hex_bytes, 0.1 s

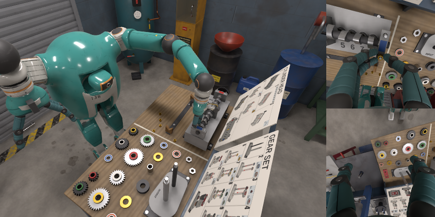R -337 424 347, 0 100 0, 69 0 73, 126, tips 0 -75 146, 12 74 147, -12 74 147. L 160 649 571, -1 100 0, -38 0 -92, 12, tips 0 15 146, 12 -14 146, -12 -14 147. Base. Camera 1629, 1 70 72, 100 -1 0

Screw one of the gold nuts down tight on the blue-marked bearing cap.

8008008008008008000008008008008008008008008008007FD8068048077F78DDFAC8007DB80080082C80180081F801800800800
